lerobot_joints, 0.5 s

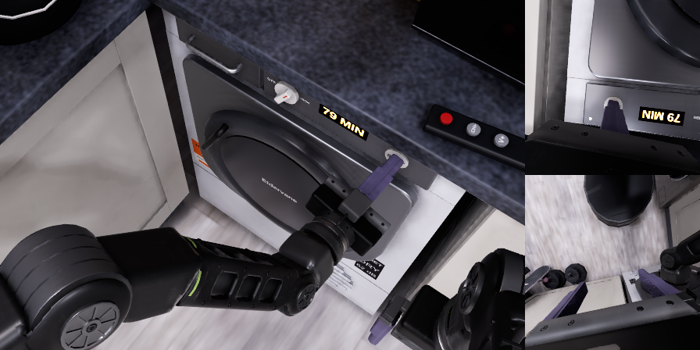R joints -13 30 -9 94 -18 59 15, 541 -182 925, 0 0 -100, 0 100 0, 110. L joints -13 87 -4 65 13 -54 -29, 807 -13 796, 99 -8 -13, 10 99 12, 0. Torso joints 536. Camera 348 -93 1595, 37 26 -89, 59 -81 1
{"right_j1.pos": -12.8, "right_j2.pos": 30.0, "right_j3.pos": -8.6, "right_j4.pos": 94.3, "right_j5.pos": -18.3, "right_j6.pos": 59.2, "right_j7.pos": 15.1, "right_grip.pos": 100, "left_j1.pos": -13.1, "left_j2.pos": 87.5, "left_j3.pos": -3.8, "left_j4.pos": 65.2, "left_j5.pos": 12.7, "left_j6.pos": -54.1, "left_j7.pos": -29.4, "left_grip.pos": 0, "t1.pos": 535.9}

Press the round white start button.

{"right_j1.pos": -12.8, "right_j2.pos": 29.8, "right_j3.pos": -8.6, "right_j4.pos": 94.6, "right_j5.pos": -18.4, "right_j6.pos": 59.1, "right_j7.pos": 15.2, "right_grip.pos": 100, "left_j1.pos": -15.2, "left_j2.pos": 76.4, "left_j3.pos": -2.3, "left_j4.pos": 86.7, "left_j5.pos": 15.7, "left_j6.pos": -59.7, "left_j7.pos": -29.4, "left_grip.pos": 36, "t1.pos": 535.9}
